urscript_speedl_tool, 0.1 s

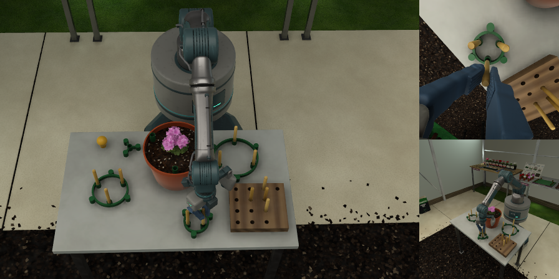R 11 1543 799, 0 100 0, 77 0 64, 10. Base. Camera 1657, 1 82 58, 100 -2 0

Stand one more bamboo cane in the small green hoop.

speedl(in_tool([0.002, -0.001, 0.064, 0.00, 0.00, 0.00]), a=5)
rq_move(254)
set_base([0.000, 0.000, 0.00])
